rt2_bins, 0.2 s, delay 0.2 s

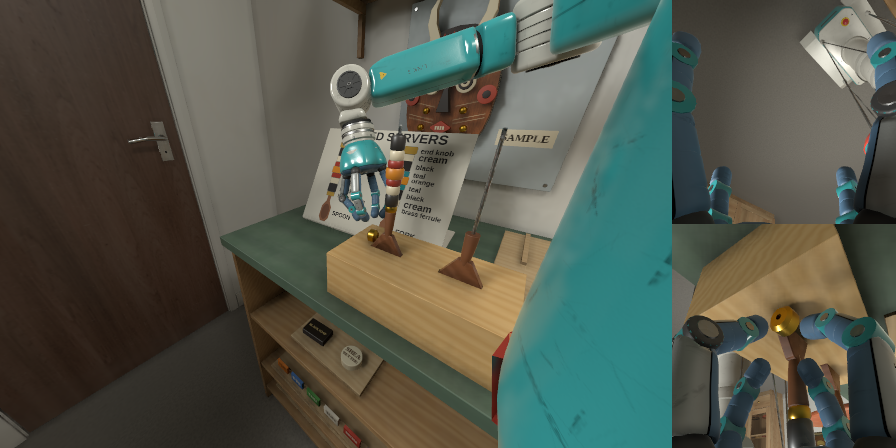R 343 -398 939, -35 15 -92, -92 -26 30, 34, tips 0 -24 123, 24 0 123, 0 24 123, -24 0 123. L 454 161 1274, 0 0 -100, 0 -100 0, 126, tips 0 73 123, 73 0 123, 0 -73 123, -73 0 123. Base. Head -49 26. Camera 137 -69 1103, 59 -68 -44, -75 -66 0

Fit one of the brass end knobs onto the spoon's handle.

0 125 130 119 128 128 128 186 128 128 128 128 128 128 128 128 128 128 128 128 128 128 128 128 128 128 0 128 128 128 128 128 128 128 128 128 128 128 128 128 128 128 128 128
